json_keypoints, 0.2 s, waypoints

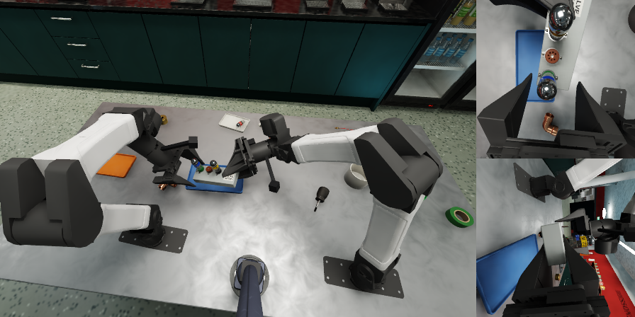R 225 102 983, -41 88 -24, -12 21 97, 24. L 228 197 971, 7 -52 -85, -99 7 -13, 75. Camera -86 13 1488, 60 11 -79, 18 -98 0
{"right": {"points": [273.5, -3.6, 1011.3, 227.4, 97.8, 961.7, 222.3, 106.8, 1004.0]}, "left": {"points": [219.6, 259.2, 1073.0, 181.6, 200.1, 964.8, 275.3, 193.8, 976.7]}}

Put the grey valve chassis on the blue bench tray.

{"right": {"points": [274.0, -3.5, 1010.9, 227.2, 99.3, 966.9, 223.3, 106.0, 1000.0]}, "left": {"points": [221.6, 258.8, 1069.8, 183.6, 199.8, 961.6, 277.3, 193.5, 973.6]}}
